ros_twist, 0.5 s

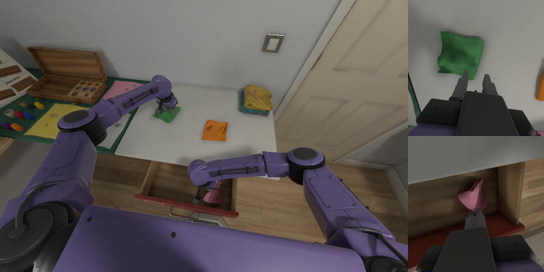R 305 6 774, -1 -24 -97, -1 -97 24, 3. L 663 281 883, 19 3 -98, -26 -96 -8, 35. Base. Head 9 57. Camera 119 11 1520, 53 8 -84, 15 -99 0

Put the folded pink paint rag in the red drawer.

right_twist: {linear: {x: 0.014, y: 0.098, z: -0.045}, angular: {x: 0.11, y: 0.00, z: -0.01}}
right_gripper: {position: 0.005}
left_twist: {linear: {x: 0.000, y: 0.000, z: 0.000}, angular: {x: 0.00, y: 0.00, z: 0.00}}
left_gripper: {position: 0.035}
cmd_vel: {linear: {x: 0.000, y: 0.000}, angular: {z: 0.000}}
head: {pan: 0.00, tilt: 0.00}
